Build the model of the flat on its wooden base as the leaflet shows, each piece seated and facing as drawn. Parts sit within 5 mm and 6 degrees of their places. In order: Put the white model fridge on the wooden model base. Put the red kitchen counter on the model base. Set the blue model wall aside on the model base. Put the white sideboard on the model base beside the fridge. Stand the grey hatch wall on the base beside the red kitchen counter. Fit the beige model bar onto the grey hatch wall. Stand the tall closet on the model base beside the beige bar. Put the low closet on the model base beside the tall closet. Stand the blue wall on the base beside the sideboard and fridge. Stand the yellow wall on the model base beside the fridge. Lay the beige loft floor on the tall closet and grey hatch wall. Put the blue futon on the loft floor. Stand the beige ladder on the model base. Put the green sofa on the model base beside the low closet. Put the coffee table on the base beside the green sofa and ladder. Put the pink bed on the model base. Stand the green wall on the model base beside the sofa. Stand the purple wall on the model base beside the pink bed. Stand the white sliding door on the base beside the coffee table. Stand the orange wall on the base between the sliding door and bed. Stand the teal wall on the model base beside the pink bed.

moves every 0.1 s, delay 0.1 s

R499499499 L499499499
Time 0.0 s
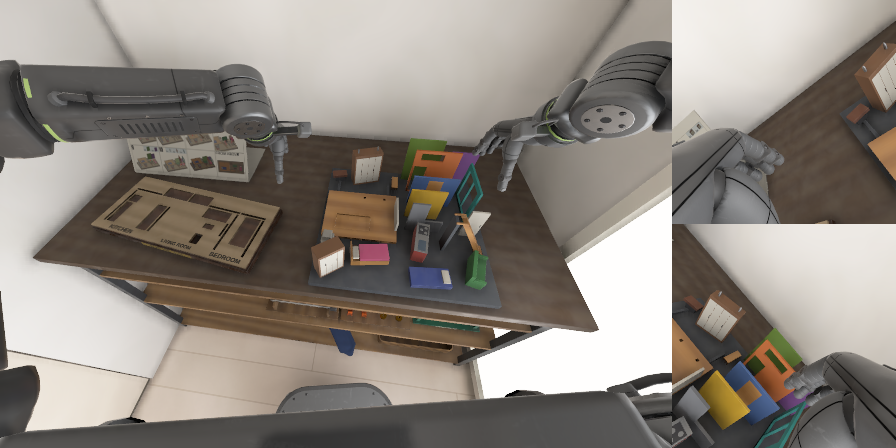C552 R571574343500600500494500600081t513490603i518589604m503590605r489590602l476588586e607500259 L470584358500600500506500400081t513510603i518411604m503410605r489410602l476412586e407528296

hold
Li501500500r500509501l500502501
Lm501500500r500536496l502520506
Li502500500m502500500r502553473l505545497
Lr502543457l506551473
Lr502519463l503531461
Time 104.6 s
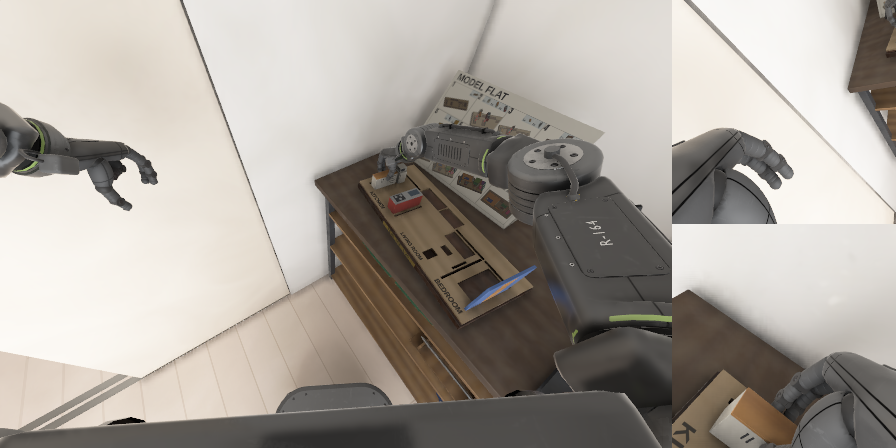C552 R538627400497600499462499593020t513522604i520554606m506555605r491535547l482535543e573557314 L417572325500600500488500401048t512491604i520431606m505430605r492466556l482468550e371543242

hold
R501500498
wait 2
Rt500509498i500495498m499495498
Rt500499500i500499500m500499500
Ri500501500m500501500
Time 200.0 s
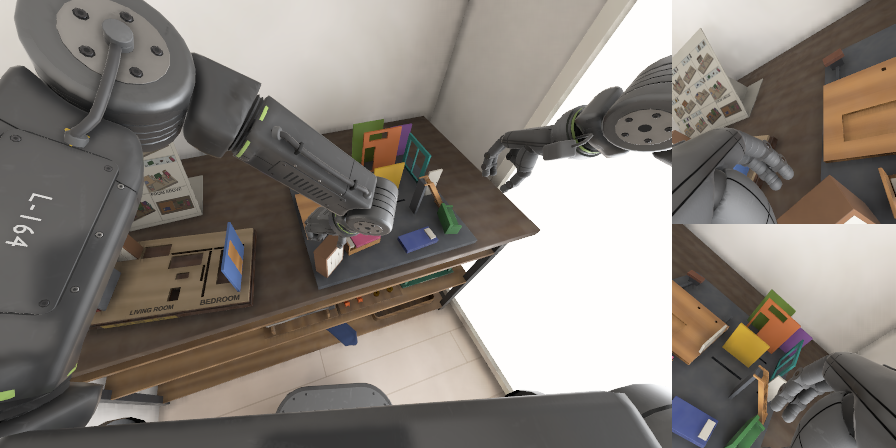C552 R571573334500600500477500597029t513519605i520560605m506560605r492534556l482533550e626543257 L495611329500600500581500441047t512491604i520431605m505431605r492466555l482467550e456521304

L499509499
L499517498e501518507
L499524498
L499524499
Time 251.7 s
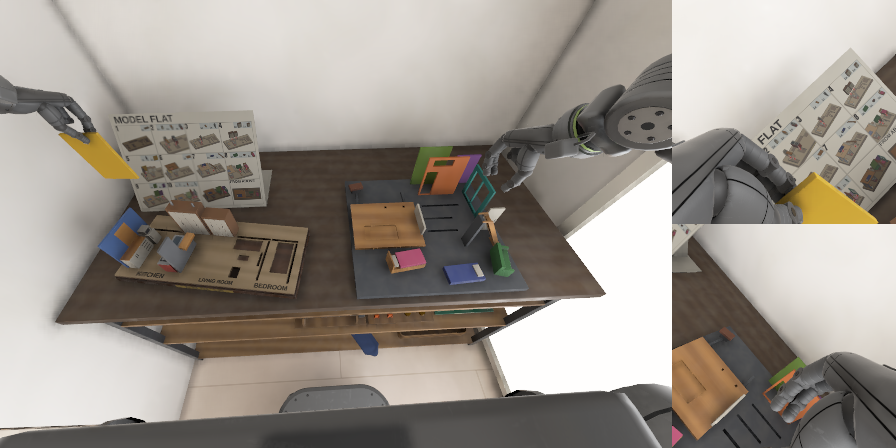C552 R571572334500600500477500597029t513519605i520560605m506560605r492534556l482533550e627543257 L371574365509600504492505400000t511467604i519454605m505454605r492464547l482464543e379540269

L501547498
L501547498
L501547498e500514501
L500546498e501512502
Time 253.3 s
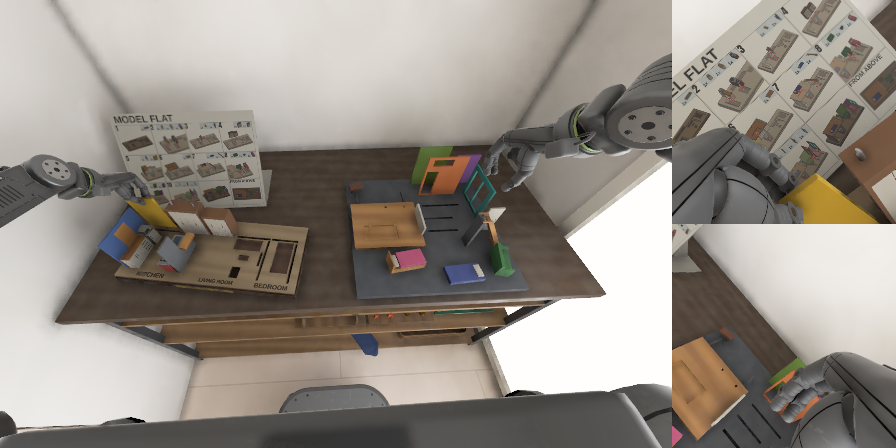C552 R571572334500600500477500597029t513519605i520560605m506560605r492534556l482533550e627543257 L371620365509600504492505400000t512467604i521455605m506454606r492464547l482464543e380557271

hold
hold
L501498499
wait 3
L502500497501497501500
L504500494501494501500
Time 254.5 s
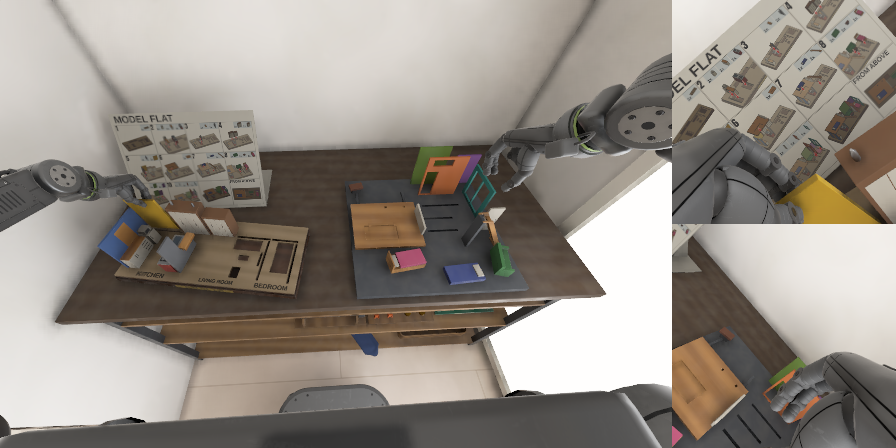C552 R571572334500600500477500597029t513519605i520560605m506560605r492534556l482533550e627543257 L372620364507600506499506400000t512467604i521455605m506454606r492464547l482464543e378555268

L502499498
hold
hold
hold
L500499498500503499500
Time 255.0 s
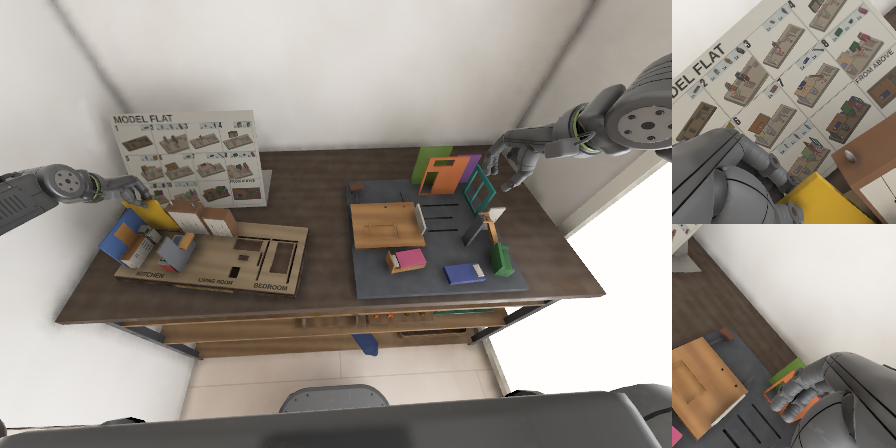C552 R571572334500600500477500597029t513519605i520560605m506560605r492534556l482533550e627542256 L373621363506600507502506400000t512467604i519455605m504454605r492464547l482464543e378555267

L499499498500505498500
L499499498499507497500
L499499498500507497500
hold
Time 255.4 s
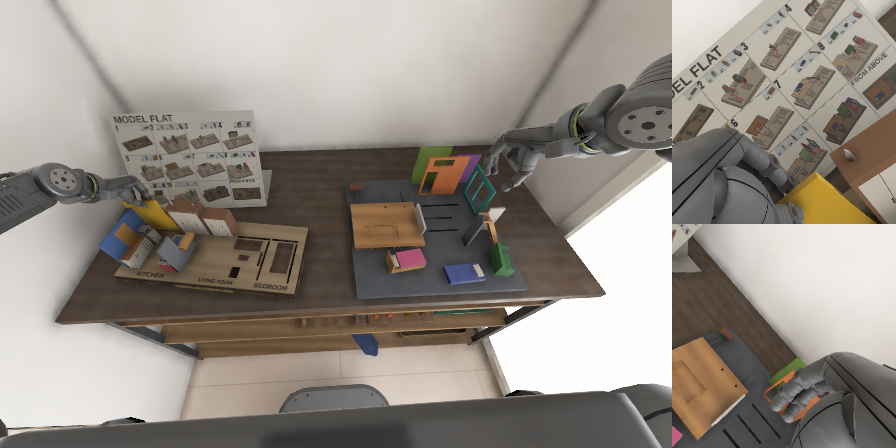C552 R571572334500600500477500597029t513519605i520560605m506560605r492534556l482533550e627543257 L372621363508599506498506400000t512467604i519455605m504454605r492464547l482464543e378556267

hold
L501498499500501499500
hold
hold
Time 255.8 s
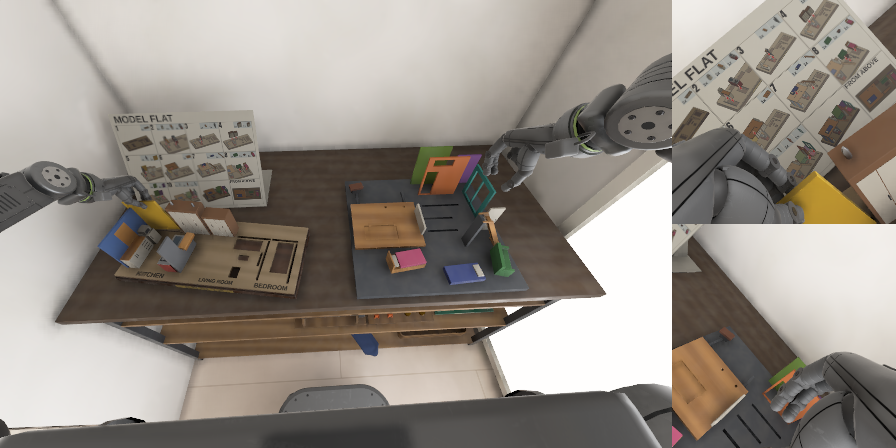C552 R571572334500600500477500597029t513519605i520560605m506560605r492534556l482533550e627543257 L372621363511599505494506400000t512467604i519454605m504454605r492464547l482464543e378557267

hold
L500500499500503501500t505469483m500516490
L500500499501505501500
hold
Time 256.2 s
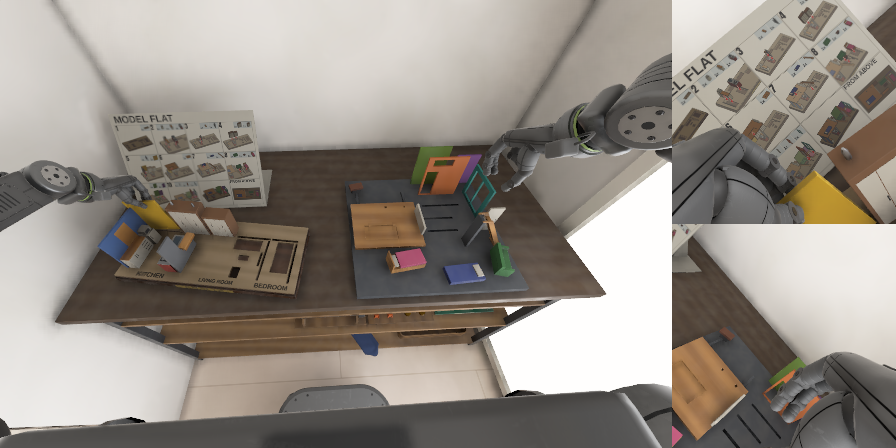C552 R571572334500600500477500597029t513519605i520560605m506560605r492534556l482533550e627543257 L372621363511599505492506400000t512467604i519454605m504454605r492464547l482464543e378557268

hold
hold
hold
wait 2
L501499499500499501500
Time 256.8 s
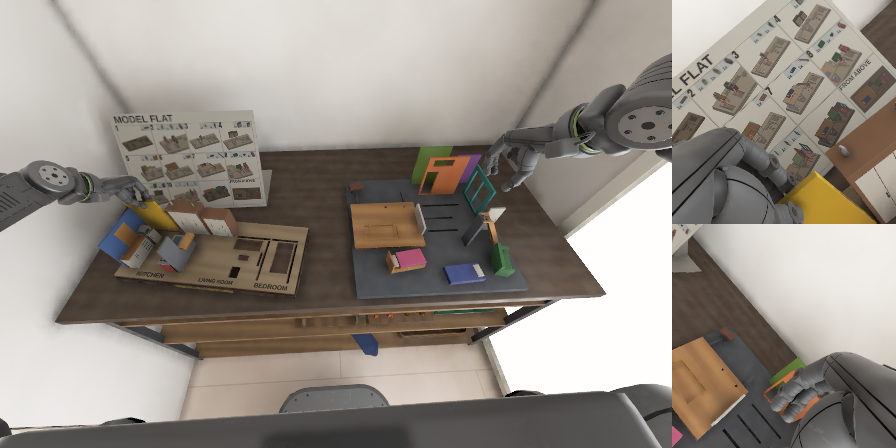C552 R571572334500600500477500597029t513519605i520560605m506560605r492534556l482533550e627542257 L372621363510599506489507401000t512467604i519454605m504454605r492464547l482464543e378558268

L501501499
L501502499
L500504499
L500505499
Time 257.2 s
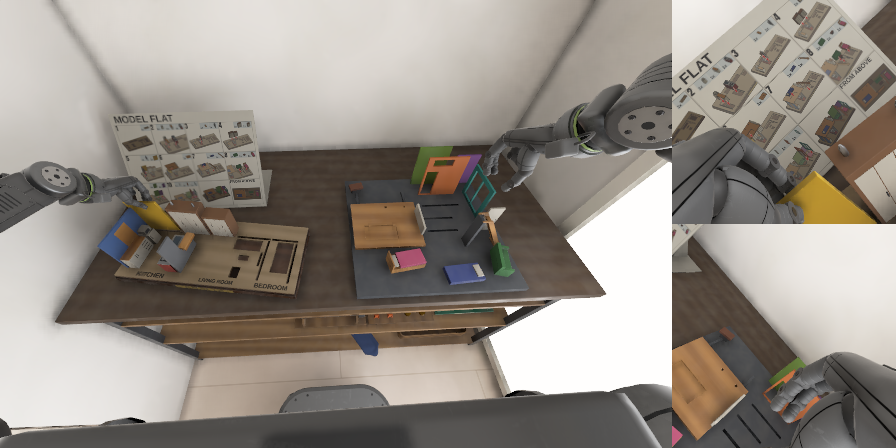C552 R571572334500600500477500597029t513519605i520560605m506560605r492534556l482533550e627542257 L373621363510599505490506401000t512467604i519454605m504454605r492464547l482464543e378557268

L500505499
L500504499501500502500e501498503
L505506498501500506500
L509507498501500509500
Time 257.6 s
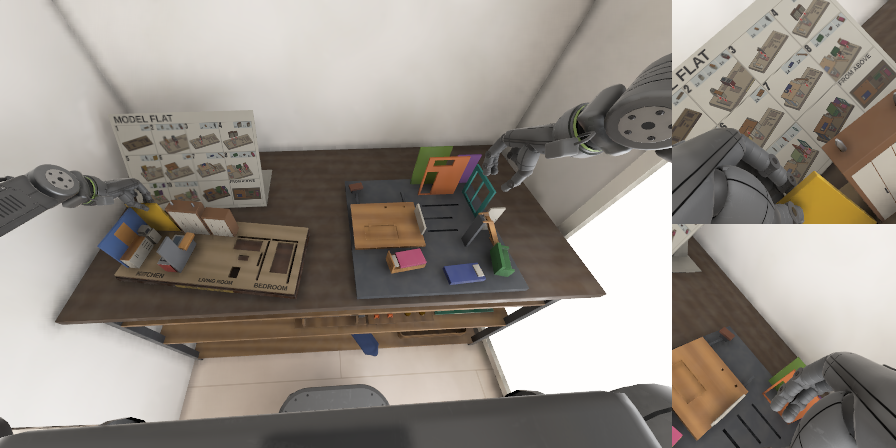C552 R571572334500600500477500597029t513519605i520560605m506560605r492534556l482533550e627542257 L372623363509599506490507401000t512467604i519454605m504454605r492464547l482464543e379558268

L510508498501500508500
L507508498
hold
L502503498500500501500
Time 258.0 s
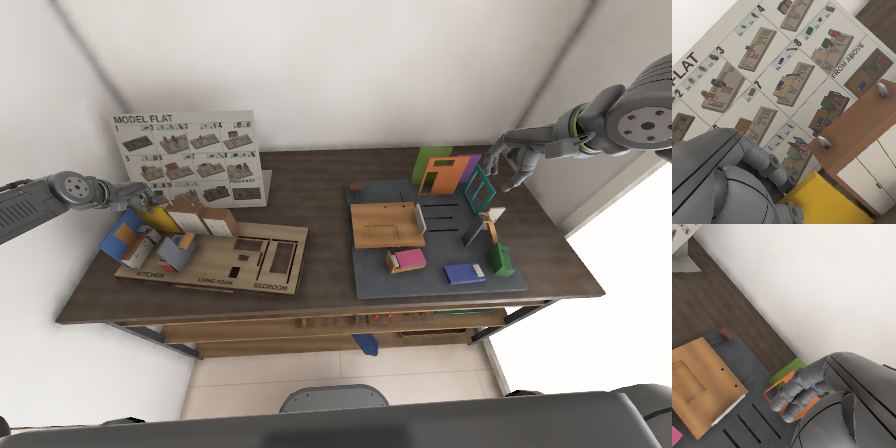C552 R571572334500600500477500597029t513519605i520560605m506560605r492534556l482533550e627543257 L374626363501600507489507401000t512467604i519454605m504454605r492464547l482464543e378556268

Lt504470483i496517491
L501499499
hold
hold
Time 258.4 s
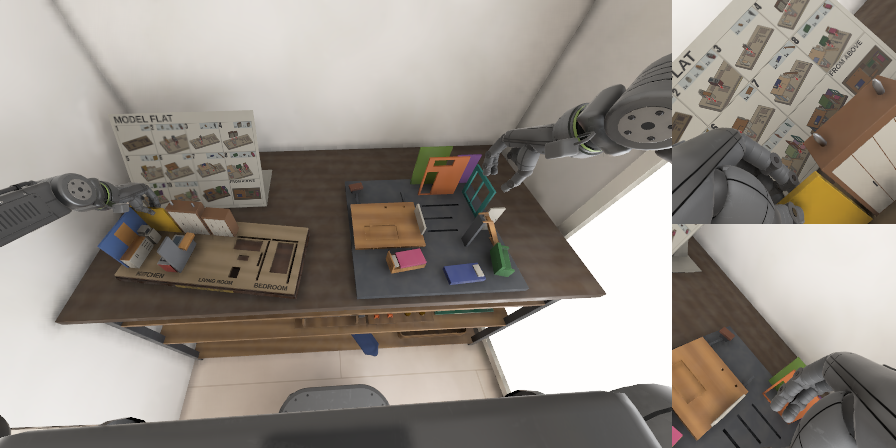C552 R571572334500600500477500597029t513519605i520560605m506560605r492534556l482533550e627543257 L375627363500600507489507401000t512467604i522455605m504455605r492464547l482464543e378556268

Lt502483494i496508497m500508496
Lt500499500i499500500m500500501
Lt500501500i500499500m500499500
Lt500501500i501498500m500498500
Lt500501499m500498499
Lt500502499i500497499m500497499
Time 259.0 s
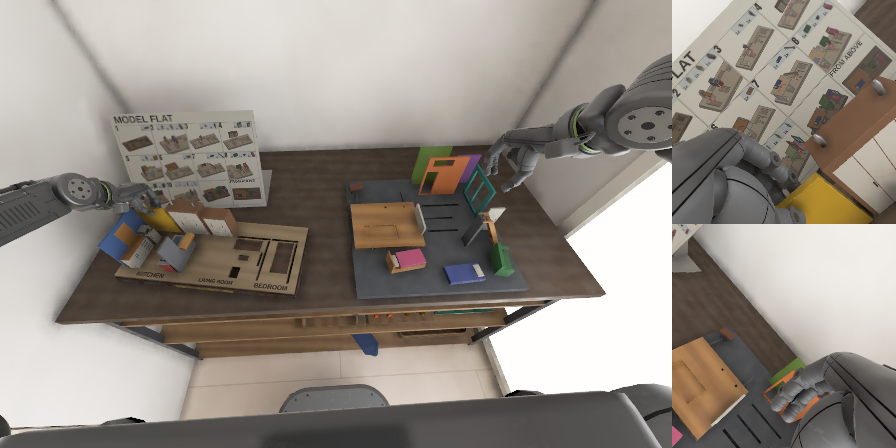C552 R571572334500600500477500597029t513519605i520560605m506560605r492534556l482533550e627543257 L375626363500600507489507401005t512470605i522453606m504453606r492464547l482464543e378556268

Lt500506500i500494500m500494500r500501503l500502502
Lt501505500i499494500l500501503
Lm501497500r500502506l501502504
Li499499500r500501503l500500503
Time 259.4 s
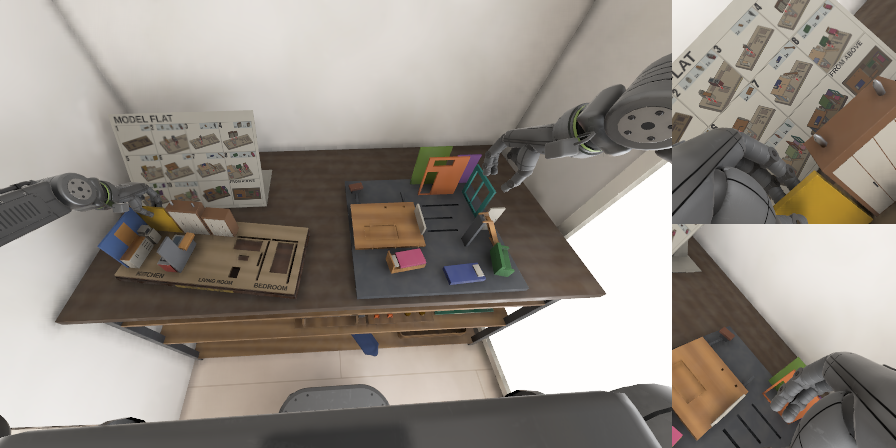C552 R571572334500600500477500597029t513519605i520560605m506560605r492534556l482533550e627543257 L375626363501600507489507401015t512475604i521447605m504447605r492465549l481466545e378556268

L500495499i499500500l500500502
L501487499r500500502l500500501
L502473498r500501502l500500501
L505458495r500500502
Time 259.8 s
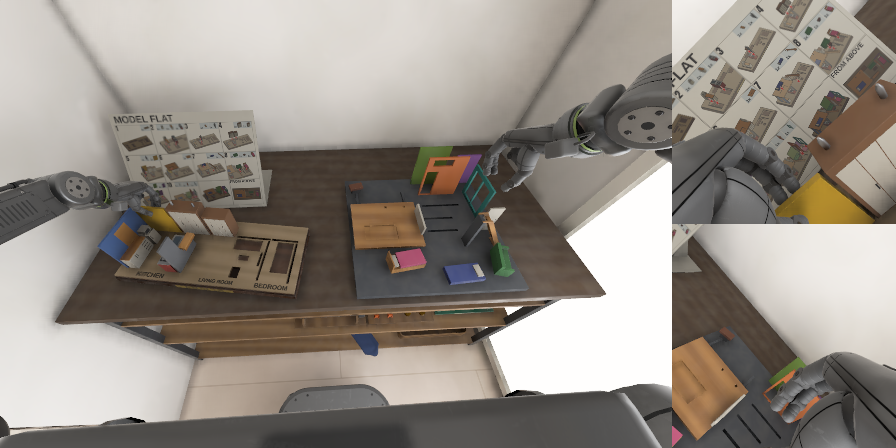C552 R571572334500600500477500597029t513519605i520560605m506560605r492534556l482533550e627543257 L375625363500600507489507401016t513475604i520447605m505447605r492466553l482466548e378556268

L513450487t500506500i500494500m500493500r500500502l501501502
L525449476499500500500t500511500i500488500m500488500
L537452467498500500500t500516500i500484500m500484500
L544455460t500517500i500483500m500483500
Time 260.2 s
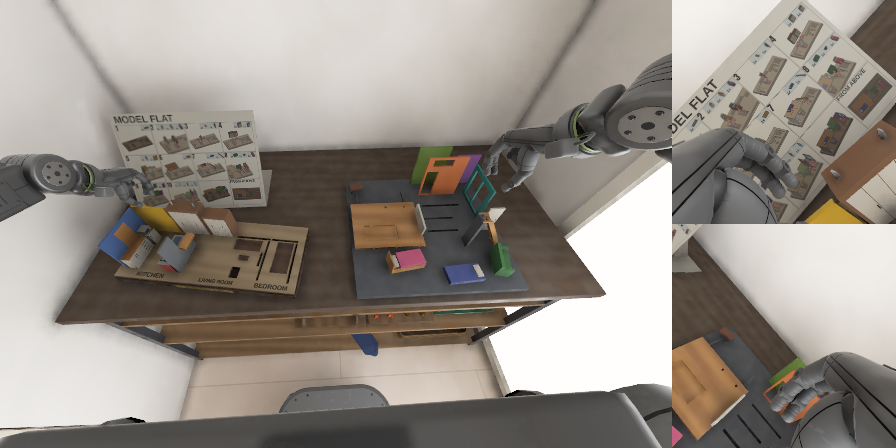C552 R571572334500600500477500597029t513519605i520560605m506560605r492534556l482533550e627543256 L379610359500600506489506401032t513483604i520438605m505438605r492466555l482467550e375551262

L547457458497500500500t500513500i500488500
L548458457
L549458456497501500500
L549458456497501500500
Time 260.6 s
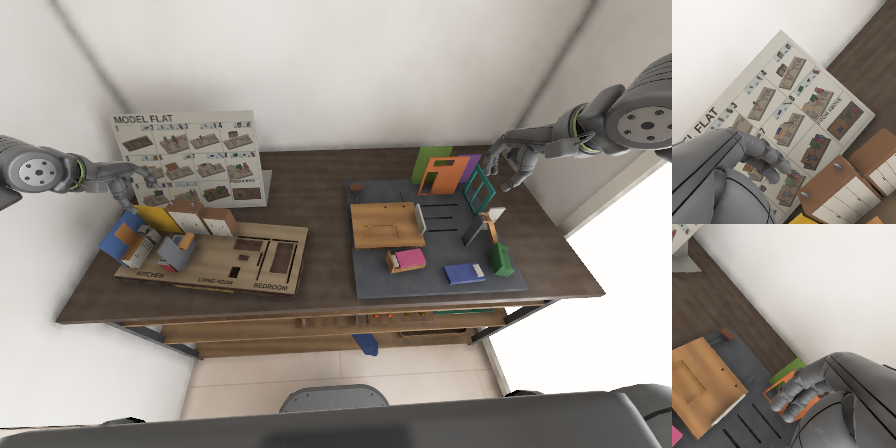C552 R571572334500600500477500597029t513519605i520560605m506560605r492534556l482533550e627542257 L393597347500600505489505401061t513498604i520424605m505424605r492466555l482467550e372548250

L549458456497501500500
L548459456497501499500
L544463460497500499500
L538468465497501499500
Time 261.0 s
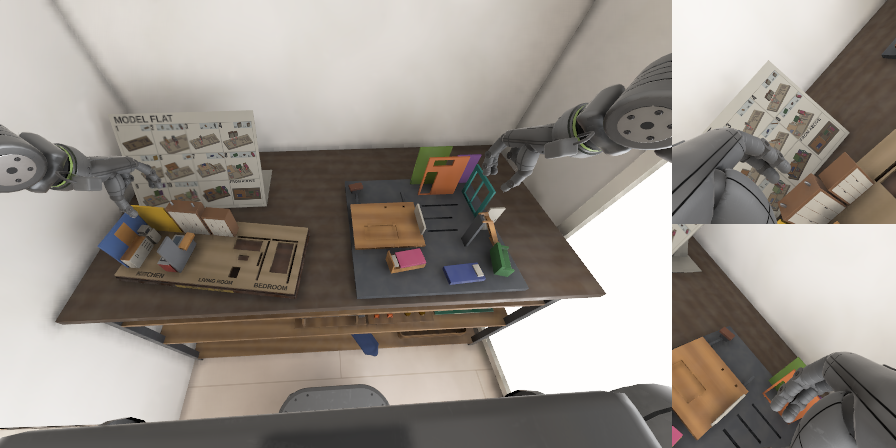C552 R571572334500600500477500597029t513519605i520560605m506560605r492534556l482533550e627542257 L408584334500600503489503401062t513498604i520424605m505424605r492466555l482467550e371547243

L528477474
hold
L508494492498500500500
L503497496
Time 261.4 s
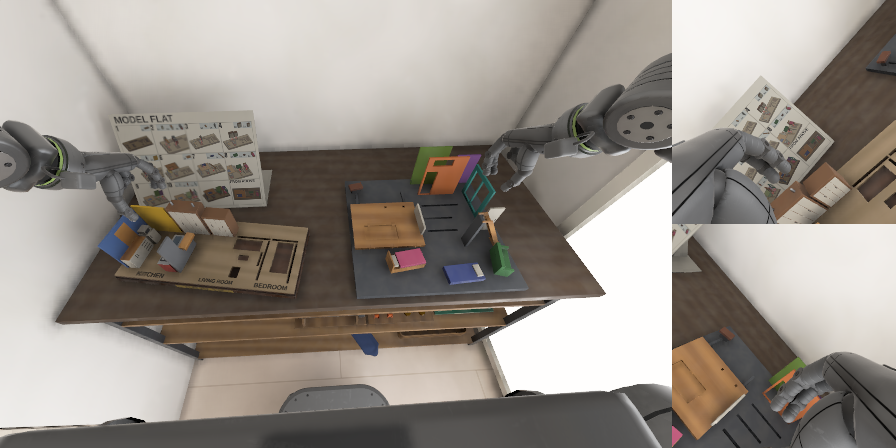C552 R571572335500600500477500597029t513519605i520560605m506560605r492534556l482533550e627542257 L416577326500600501488501401062t513498604i520424605m505424605r492466555l482467550e370547242

hold
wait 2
Rt500499500i500501500m500501500
Rt499493501i500508502m500505501r500499504l500500501
Rt499483501i499516501m499514501r499501521l501498512
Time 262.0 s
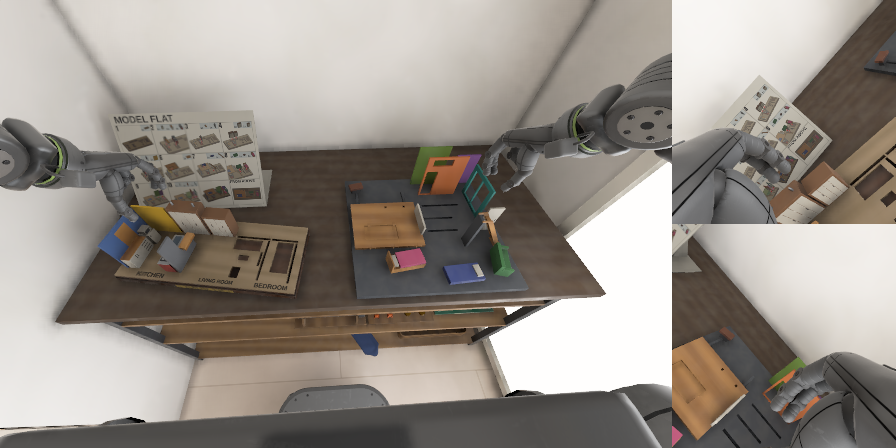C552 R571572334500600500477500597029t513518605i520561605m506560605r492534556l482533550e627542257 L417577326500600500489500401062t513498604i520424605m505424605r492466555l482467550e370546242

Rt500476499i498523499m498523501r497523542l499508532
Rt500478497i498520497m498523499r497551541l494534539
Rm499516498r499550523l492552524
Rr500534504l495543505
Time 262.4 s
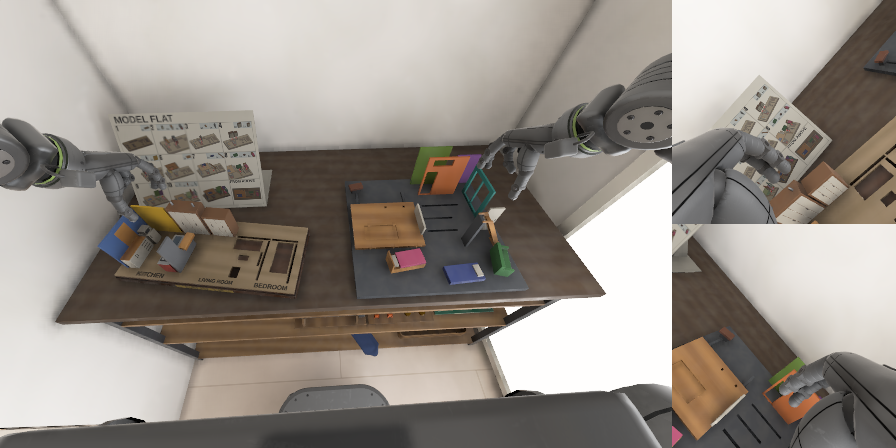C552 R571572335500600500477500597080t512493604i518586605m504585606r489566603l479552590e627542257 L417577326500600499489499401062t513498604i520424605m505424605r492466555l482467550e370546242

Rr500515498l499521495
Rl501510495
hold
Rr500501500
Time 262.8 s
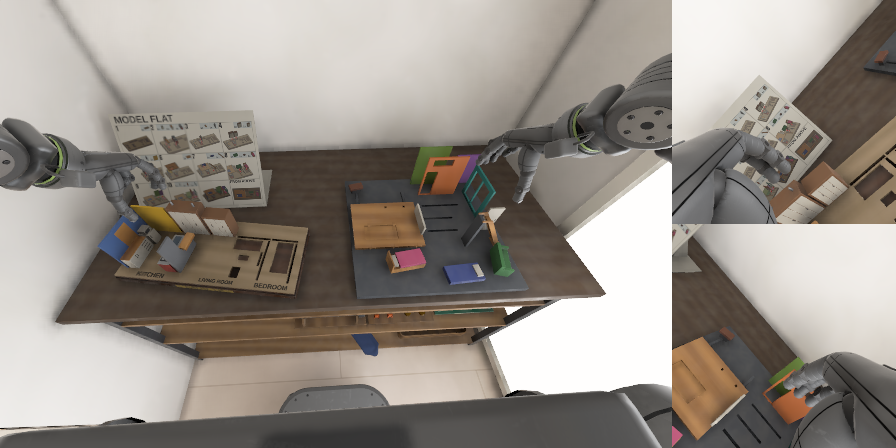C552 R571572335500600500477500597081t512490603i518589604m504590605r489589602l477583588e627542257 L417577326500600499489499401062t513498604i520424605m505424605r492466555l482467550e370546242

hold
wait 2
B500500501
B500500509
B500500525
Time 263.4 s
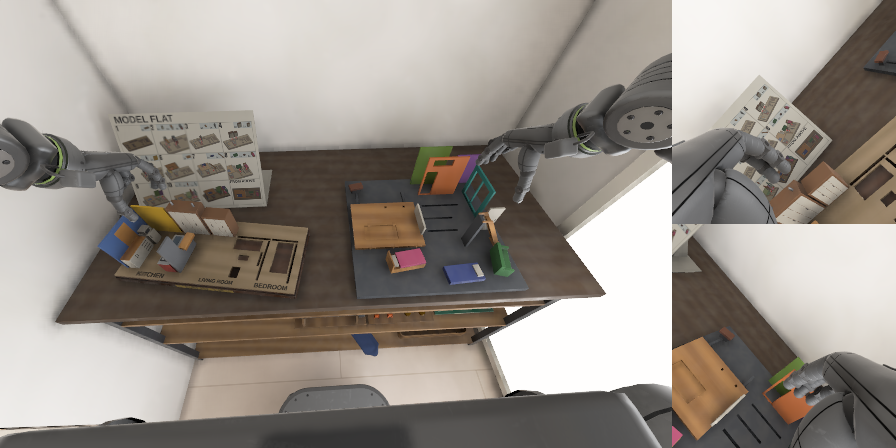C552 R571572335500600500477500597081t512489603i518589604m504590605r489590602l477588586e627542257 L417577326500600499489499401062t513498604i520424605m505424605r492466555l482467550e370546242

B500500543
B500499555
B500499561
B500499559
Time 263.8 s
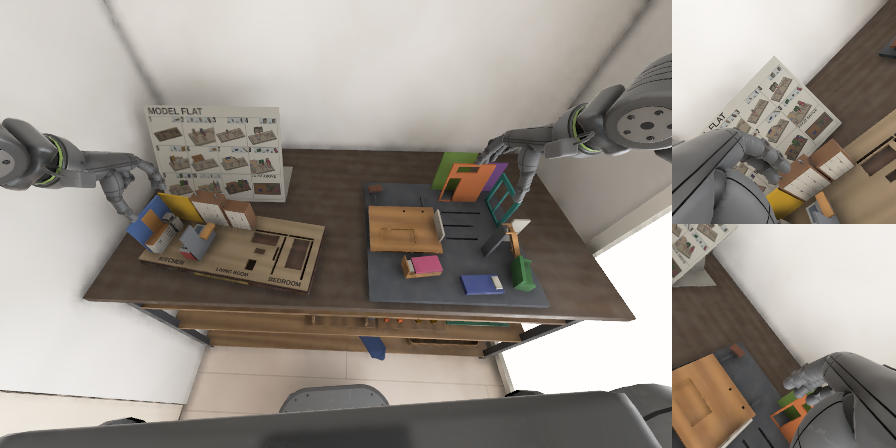C552 R571572335500600500477500597081t512489603i518589604m504590605r489590602l477588586e627542257 L417577326500600499489499401062t513498604i520424605m505424605r492466555l482467550e370546242

B500500550
B500500534
B500500515
hold
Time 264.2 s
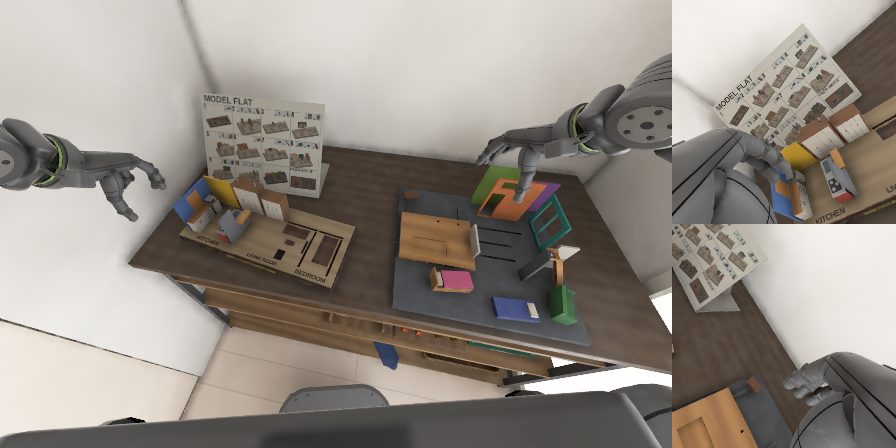C552 R571572334500600500477500597081t512489603i518589604m504590605r489590602l477588586e627542257 L417577326500600500489500401062t513498604i520424605m505424605r492466555l482467550e371546242

hold
hold
hold
hold
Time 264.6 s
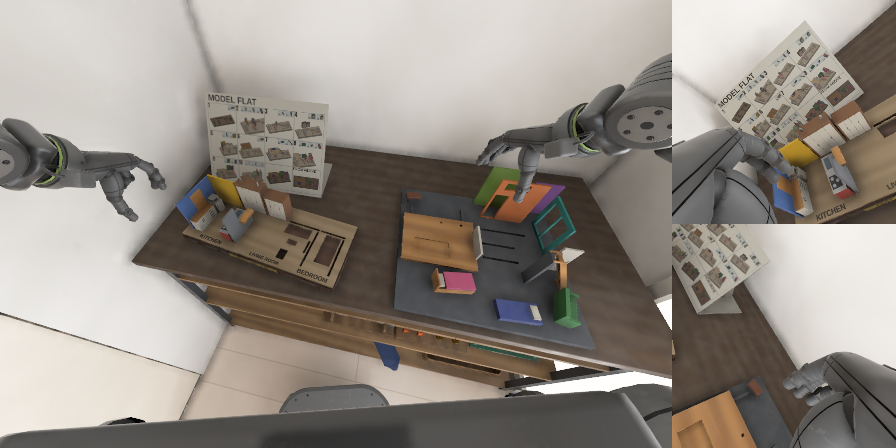C552 R571572335500600500477500597081t512489603i518589604m504590605r489590602l477588586e627542257 L417577326500600499489499401062t513498604i520424605m505424605r492466555l482467550e370546242

hold
hold
hold
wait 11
R504508501500495500500t500510501i499492501m500495500r500496500l500497502
